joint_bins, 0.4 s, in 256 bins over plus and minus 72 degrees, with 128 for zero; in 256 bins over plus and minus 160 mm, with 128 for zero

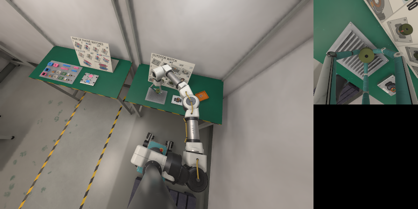R joints 96 -11 -105 41 -78 80 -60, 625 196 795, 0 0 -100, 35 -94 0, 45, tips 0 -27 198, 27 16 199, -25 15 199. Torso joints 265. Camera 130 18 1763, 33 13 -93, 35 -94 0

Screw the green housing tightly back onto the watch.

128 128 128 128 128 128 128 44 128 128 128 128 128 128 128 128 128 128
